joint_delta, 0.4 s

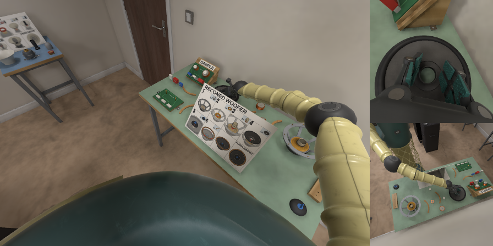R joints 84 -2 58 52 89 20 22, 987 242 42, 49 46 -74, 68 -73 0, 51. Torso joints 815. Base. Camera 113 39 805, 51 32 -80, 53 -85 0

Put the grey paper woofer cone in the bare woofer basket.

R499499501498502500498486 B500500500
